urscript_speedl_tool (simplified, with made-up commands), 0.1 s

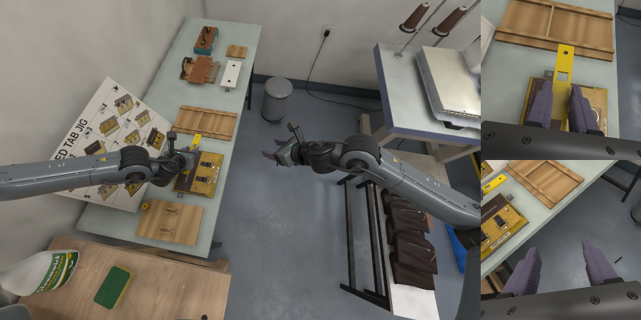R 112 570 305, -49 70 51, 72 0 69, 58. L -192 630 321, 13 72 68, 98 1 -19, 25. Base. Camera 1551, 0 91 41, 100 0 0

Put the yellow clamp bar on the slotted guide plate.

right: speedl(in_tool([0.000, 0.000, 0.000, 0.00, 0.00, 0.00]), a=5)
right: rq_move(98)
left: speedl(in_tool([-0.166, 0.102, -0.019, -0.02, 0.06, -0.03]), a=5)
left: rq_move(255)
set_base([0.000, 0.000, 0.00])
